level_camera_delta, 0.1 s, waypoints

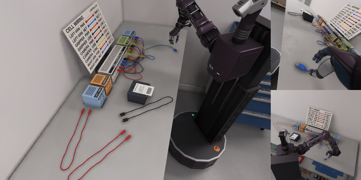R 317 764 1240, 9 98 -16, -86 0 -50, 28, tips 12 19 104, 20 60 105, 6 59 105, -8 34 55, -18 33 50. Base. Camera 831, 0 73 68, 100 0 0

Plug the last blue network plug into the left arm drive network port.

R509523486500500500499t500500500i500500500r500500500l500500498 B500500500
